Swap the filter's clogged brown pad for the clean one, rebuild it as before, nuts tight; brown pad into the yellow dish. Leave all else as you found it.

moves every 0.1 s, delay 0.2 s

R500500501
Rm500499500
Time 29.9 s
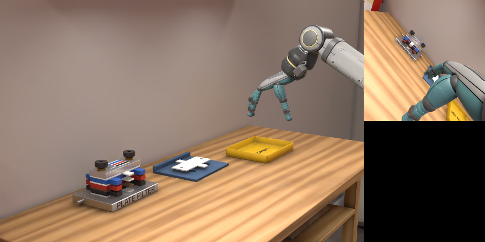C513 R551574587500600500415500553081t513490603i518589604m503590605e619571528

Ri498500500m500484499
Ri496500500m500463488
Ri496500500m501452468
Ri497500500m502463463
Rm502483472
hold
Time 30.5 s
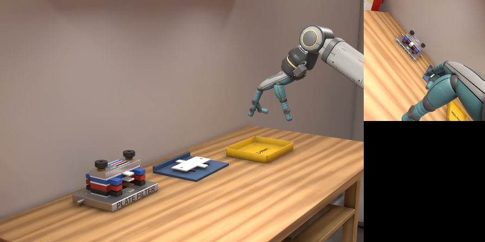C513 R551574587500600500415500553063t513490603i514589604m504541579e620571528

Rm500498494
Rm500500495
R497502501500502500500t500506501i500495501
R493505502500505500500t500511501i500489501m500500498
R484512504500512500500t500512501i500488501
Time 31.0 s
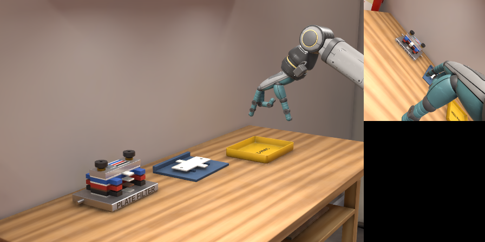C513 R551575587500600500415500553059t513490604i513588604m505537563e619571528

R474521507500519500500t500513500i500487500
R464529510500527500500t500503500i500498500
R458534512500532500500t501518499i501482499m500500499
R455536513500534500500t500504500i500497500m500500501
R453537513500535500500t501518498i501483498m500500499
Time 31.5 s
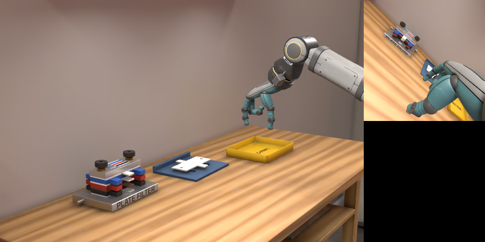C513 R541583590500600500433500574036t513506605i513572605m505536562e615572529

R455537513501535500500t499497500i499504500m500500501
R457535512501533500500
R464529510501528500500
R473522507500521501500t500496500
R484513504500513501500
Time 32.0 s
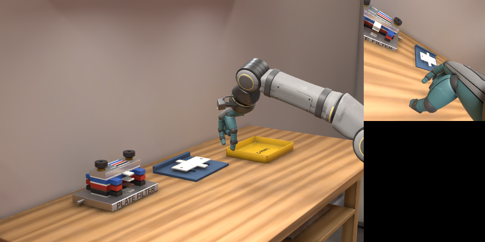C513 R523597595501600500473500596029t512511604i513568605m505536563e596580535

R493507502i500501500
R498502501
hold
hold
hold
hold
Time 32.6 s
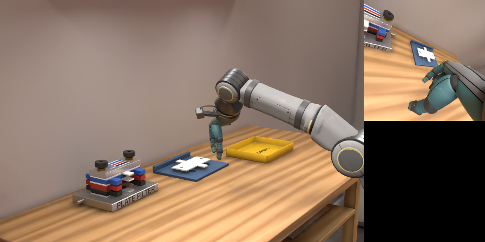C513 R519601596500600500484500599031t513509604i513570605m505536563e590585536

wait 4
R501500501
Re501495499
Re502491498
R500500501e504486497
Re505483496
Re506479496
Re506477495
Re506474495
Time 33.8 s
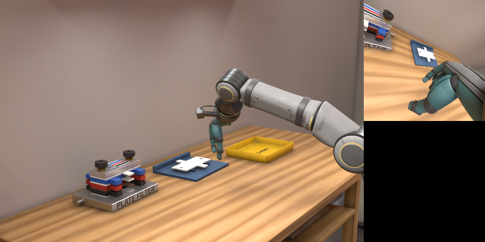C513 R519601596500600500484500599031t513509604i513570605m505536563e591580535

Re506472495
Re506471496
Re505470496
Re504470497
Re503470497
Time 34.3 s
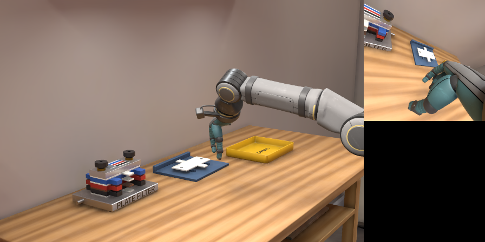C513 R519601596500600500484500599031t513509604i513570605m505536563e594569533

Re502471498
Re501472498
Re501473498
Re500473499
Re499473499
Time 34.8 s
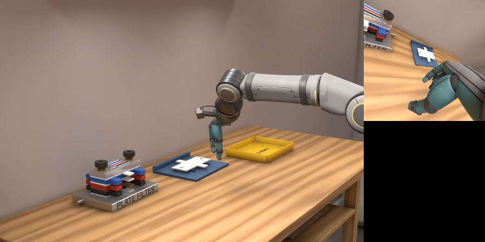C513 R519601596500600500484500599031t513509604i513570605m505536563e595557532

Re498473499
Re498473499
Re497474500
Re497475500
Re496476500
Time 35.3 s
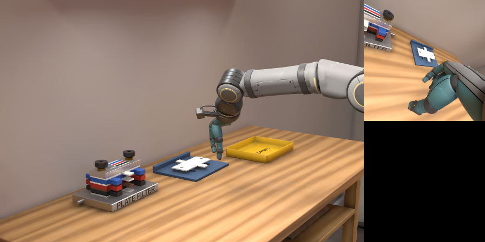C513 R519601596500600500484500599031t513509604i513570605m505536563e594546532

Re495476500
Re495478500
Re496481501
Re497486501
Re497489501
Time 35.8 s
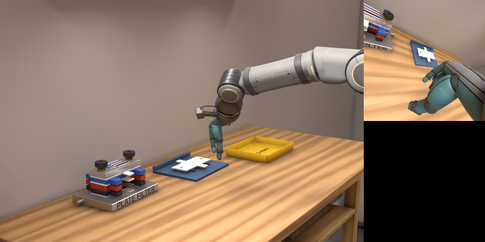C513 R519601596500600500484500599031t513509604i513570605m505536563e592537532

R500499500
R500498500
hold
hold
B501500500
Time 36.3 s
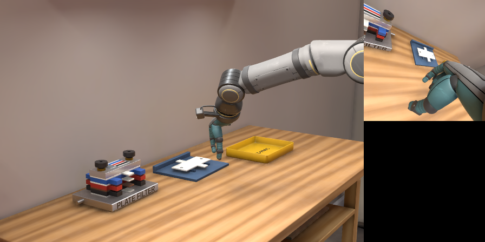C513 R519601596500600500484500599031t513509604i513570605m505536563e592534532

B507503498
B520509495
B535516491
R497502501 B547521488
B555525486
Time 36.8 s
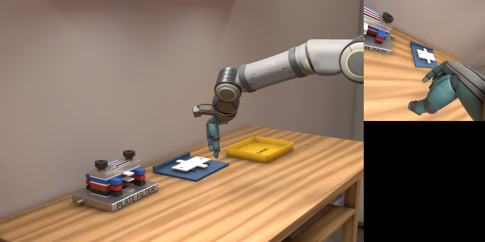C513 R513600598499600500485500599031t513509604i513570605m505536563e584534534

B558526486
B556525486
B550522488
B539518490
B526512493
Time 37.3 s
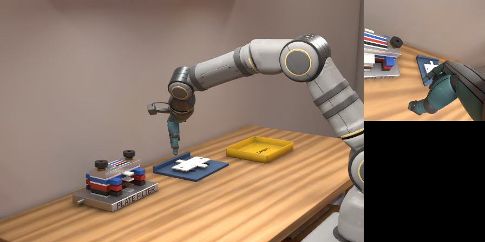C513 R487601609500600500490500599031t513509604i513570605m505536563e556534541

hold
hold
hold
hold
hold
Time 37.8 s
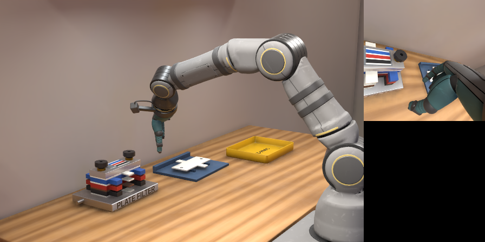C513 R482600611500600500491500600031t513509604i513570605m505536563e550534543

hold
hold
R495500504500499500500
R488500508500498500500
R474501515500497500500
R463501522500495500500
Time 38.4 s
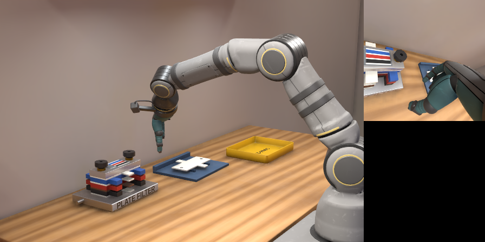C513 R480601612500600500490500600031t513509604i513570605m505536563e549535543

R454502527500494500500
R452502529500494500500
R460502524500495501500
R471502517500496501500
R485500510
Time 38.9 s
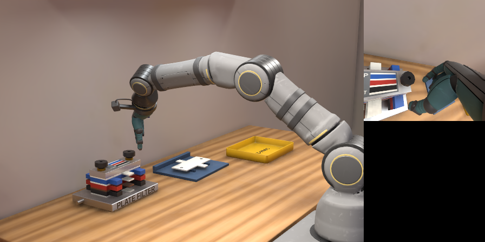C513 R464601622501600499483501599031t513509604i513570605m505536563e536551553

hold
hold
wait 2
R500501500500501500500t500503500i500497500
R500503500500503500500t501513499i501488499m500500498
R500506500500505500500t500504500i500497500m500500499
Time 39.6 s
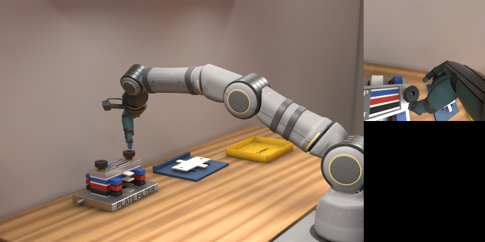C513 R460602624500600500481500598031t513509604i513569605m505536563e534557557

R500509500500506500500t501514498i501487498m500500498
R500512500500505500500t499495500i499504500m500500501
R500516500
R500515501500502500500t499492501i499508501
R501513501
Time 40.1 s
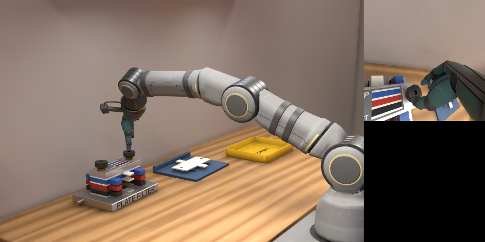C513 R460605624500600500488500599018t513518604i513561605m505536562e532560556

hold
hold
hold
R500500500t500504500i500497500
Rt500506500i500495500
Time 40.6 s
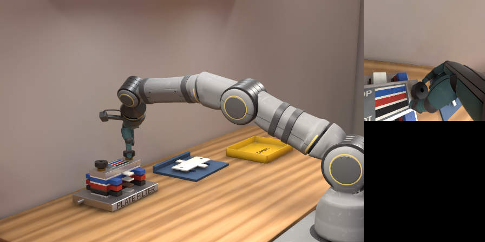C513 R460609624500600500489500599027t512512605i512567605m505536563e532560556

Rt500506500i500495500
Rt500505500i500495500
Rt501500500i500495500
Rt500499500i500495500
Rt501506499i501495499
Rt501518496i502485496m500500498
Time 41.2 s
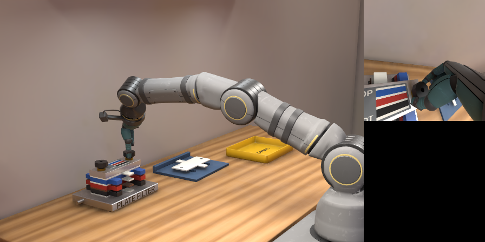C513 R460609624500600500489500599020t513516605i512560606m505536562e532560556

Rt503528491i504475491m500500497
Rt502530489i504473489
R500499501500497500500i504472489m500500497
R500499501500481500500m500500497
R500499501500462500500t504529490
R501500501500447500500t505529489m500500497
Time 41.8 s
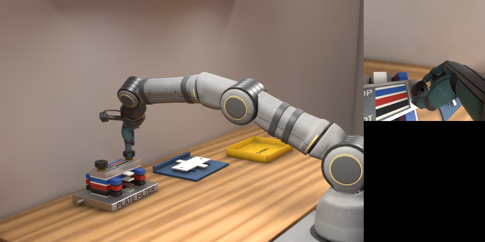C513 R460609624500600500488500599015t511520604i515558605m505537559e532559556

R501500500500441500500
R500500500500439501500
R500500500500438501500m500500498
R500499500500438501500
R500499501500441501500
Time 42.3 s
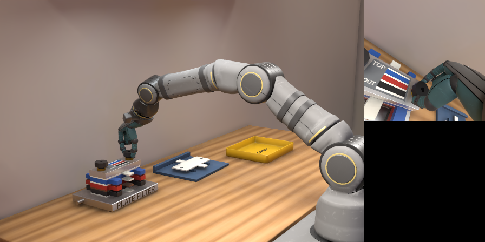C513 R460609624501600500426501567015t512520604i515558605m505537555e545551566

R500499501500457502500t505529489m500501498
hold
R501499501499491501500
hold
hold
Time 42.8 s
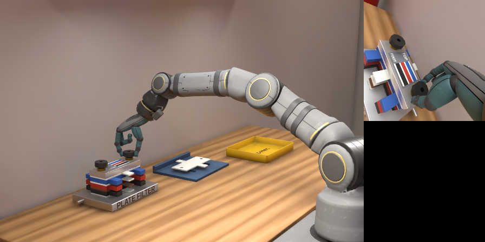C513 R460609624500600500401500511016t513519604i515558605m505538553e548561576

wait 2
Rt502516496i501486496
Rt500499500i500499500
Ri500501500
Rt500498500i500501500
Rt500499500i500501500
Rt500498500i500502500
Rt500491500i500509500m500499504
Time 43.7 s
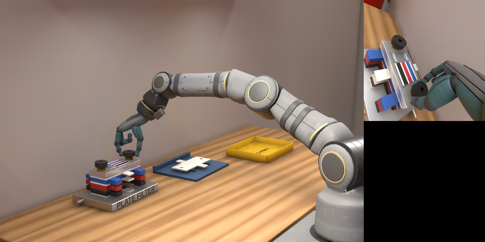C513 R460609624500600500400500510020t513517604i515561606m505538553e547562576

Rt500490500i499512500m500500505
R500500500t500493500i499508500m500500506
Ri499503500m500500505
Rm500500504
Ri499499500m500499503
R506499496m500500502
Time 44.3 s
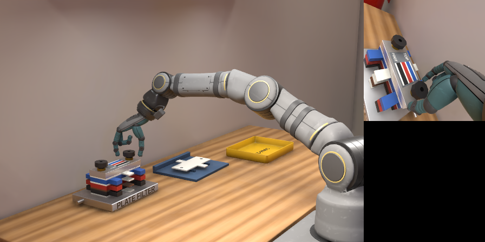C513 R460609624500600500400500510033t513508605i513571606m505537559e547562576

R517497489
R525497484m500500501
R527497483
R524499489
R521499497
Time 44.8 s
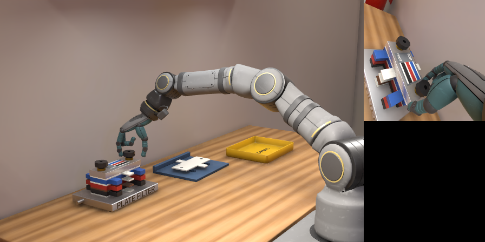C513 R464609621500600500400500510035t513508605i513574605m505537562e555552575

R518499507i500492500
R512499515500500500500i499492500
R506500521i499494499
R499500525i498497499
R492501524t499500500
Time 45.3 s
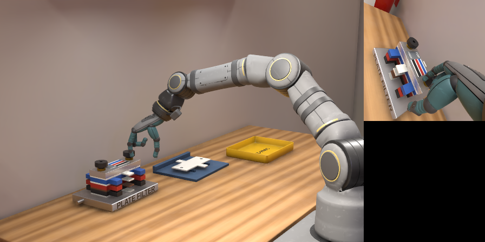C513 R471608620500600500400500509032t513508605i514567606m505536562e560549575

R485501520i497506500
R482501512i497509501
R481501503i498511501
R484501494i499511501
R488500486i500508500
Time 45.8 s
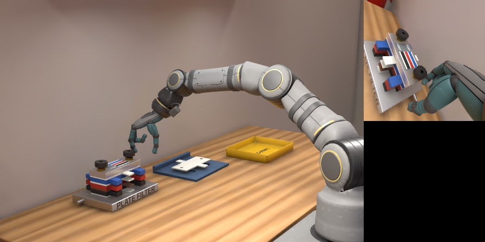C513 R468608628500600500400500510030t513508605i511565605m505536562e553558578

R495499482i501504500
R502499479i502501500
R509499480
R514499482i502495500
R518499488i502492501
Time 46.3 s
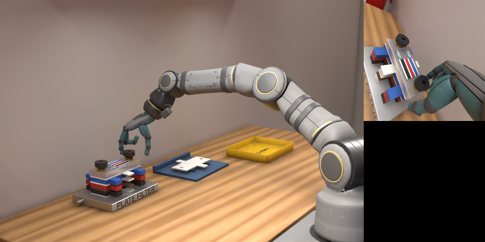C513 R465608623500600500400500510037t512508605i511579605m505536562e554554575

R519500497i502489501
R517500507i501489500
R512500515i500489500
R506499521
R499499525
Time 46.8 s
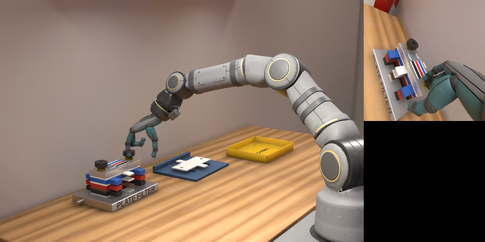C513 R471608619500600500400500509034t512507604i515571605m505536562e560548575

R492500524
R486500520i498505500
R482501512i497509500
R481501503i497511501
R484502494i498513501
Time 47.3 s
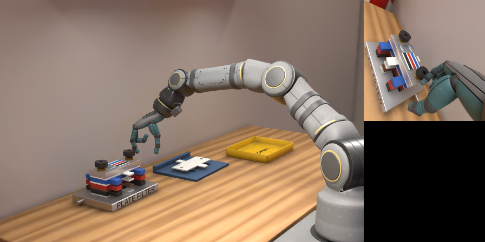C513 R470608627500600500400500510028t512508605i514560604m505536562e555556578

R488501487i499511500
R495500481i501508500
R501499478
R508499478i502500500
R514499481i503496500
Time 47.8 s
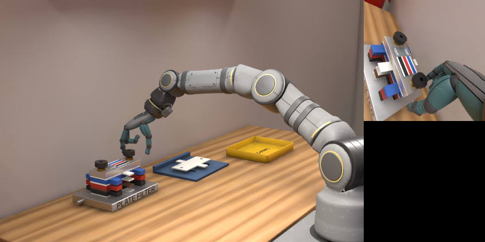C513 R464608624500600500400500510036t512508605i510577605m505536562e553556576

R518499488i503493500e520482498
R519499497i502490501e518488501
R517499507i501490501
R512499515i499490501
R506500521i499492500
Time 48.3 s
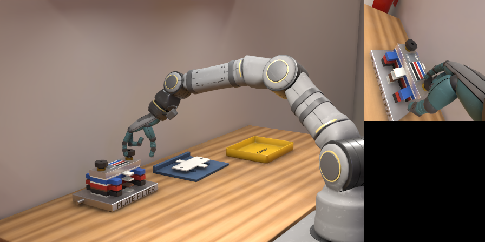C513 R469608618500600500400500510036t512507604i514576605m505536562e560549575

R499500526
R492501525
R486501520i498505500
R483502512i497509500
R481501503i497511501
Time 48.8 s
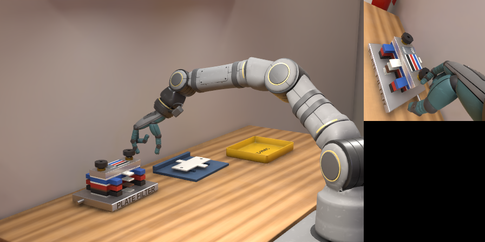C513 R471607626500600500400500509028t512508605i514560605m505536562e557555578

R484501497i498512501
Ri499510500
Ri500507499
Ri501503500
Ri501498500
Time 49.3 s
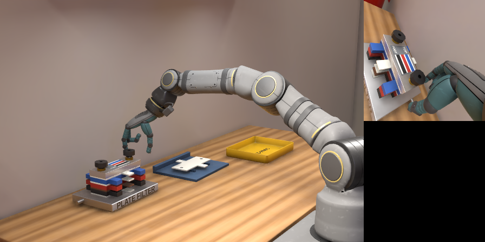C513 R465608627500600500400500510034t512508605i511573605m505536562e551560577

Ri501496500
R500500500t500502500i501497500
R499500494i501498500
R498500487t501506500i501494501m500500499
R501499481t501510499i501490500m500500497
R506499478t501510499i502488500
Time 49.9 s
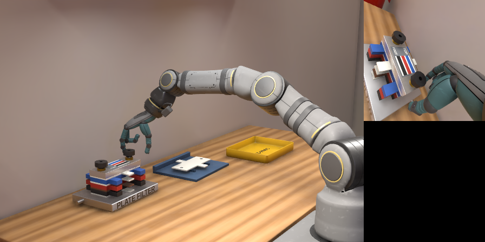C513 R464608626500600500400500510032t512510605i512572605m505536562e552559577

R512500479m500500497
R518500484m500500497
R521499494t499492501i500493500m500500503
R520499503t499491501i499496500
R514499511
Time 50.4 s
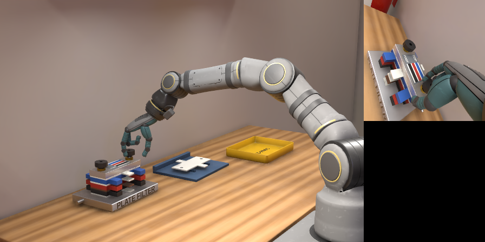C513 R468608619500600500400500509021t513518604i514567606m505536558e558550575

R509499518i498500499
R502499523
R496500525
R488500522i497506500
R483501516i497509501
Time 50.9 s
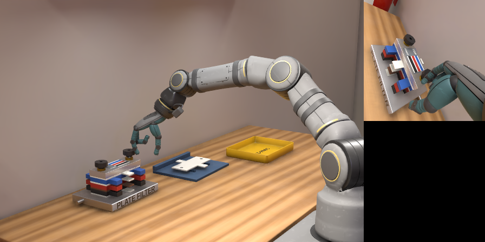C513 R472607624500600500400500509026t512510605i513562604m505536562e559552577

R481501507i498510501
R482501498i499510500
R487500490i500507500
R493499484i501500500
R500499480i502497500
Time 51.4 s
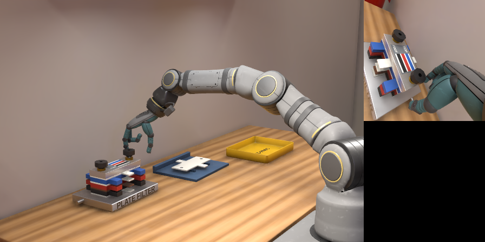C513 R465608627500600500400500510032t512510605i511573605m505536562e551559577

R505499479i502495500
R512499480i503493501
R517499484i503489501
R520499493i502487501
R519499502i501486500
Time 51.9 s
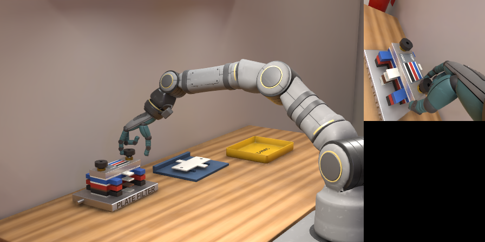C513 R466608619500600500400500510034t512510605i513576605m505536562e556551575

R515499512i500489499
R509500518
R501500521i499503500
R495500522i498507501
R489500520i498509501
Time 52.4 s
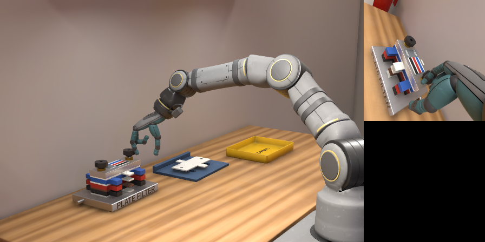C513 R472607623500600500400500510026t513510605i514561605m505536562e559550576

R484500516i498511501
R481501507i498512500
R482501498i499511500
R486500489i500507499
R492499484i501499500
